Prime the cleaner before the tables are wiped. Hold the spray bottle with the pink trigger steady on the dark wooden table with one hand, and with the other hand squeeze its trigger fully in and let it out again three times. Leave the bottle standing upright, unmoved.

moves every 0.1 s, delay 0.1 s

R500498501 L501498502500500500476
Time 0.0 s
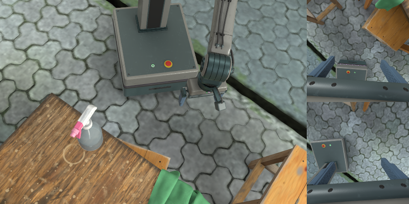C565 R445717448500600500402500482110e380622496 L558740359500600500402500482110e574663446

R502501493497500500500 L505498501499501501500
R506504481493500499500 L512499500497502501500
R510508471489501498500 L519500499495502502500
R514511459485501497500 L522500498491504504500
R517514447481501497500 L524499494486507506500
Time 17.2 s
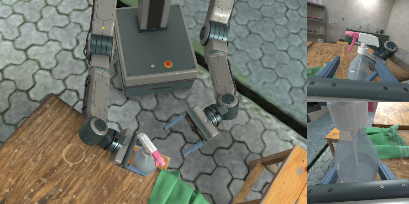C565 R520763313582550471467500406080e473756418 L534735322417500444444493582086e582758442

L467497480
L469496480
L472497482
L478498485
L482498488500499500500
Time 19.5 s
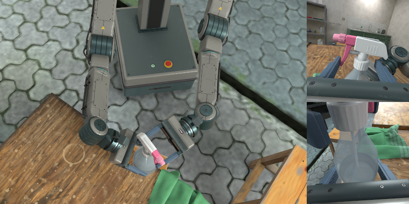C565 R520763314582550471467499405080e473757418 L516734312419500442442493581070e576739434

L499498504500500500460
L501498502499500500490
L501498502500500500490
L501498503500500500490
hold
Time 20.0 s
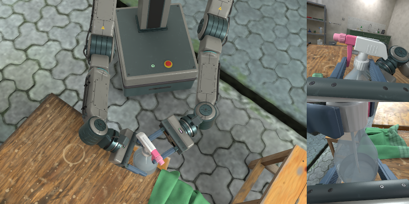C565 R520763313582550471467499406080e473757418 L515734312418500442442492581051e575739434

hold
hold
hold
hold
L503498499500500500525
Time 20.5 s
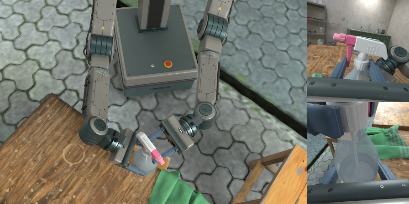C565 R520763313582550471467499406080e473757418 L515734312419500442442493581051e575740434

L505499496
hold
L505498498
hold
R500498502 L500499503499500499500
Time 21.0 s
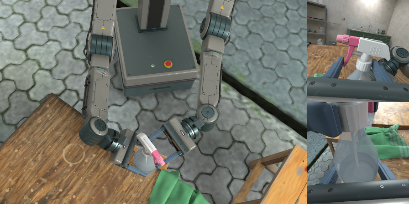C565 R520763313582550471467499406080e473756418 L517734311418500442442492581075e577736432

L501498502
hold
hold
hold
hold
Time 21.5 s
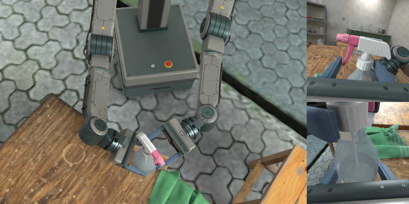C565 R520763313582550471467500406080e473757418 L517734311418500442442493581076e577736432

L498497506500500500460
L496497509500500500460
L496497509500500500460
L498498507500500500460
L501498503499500500490
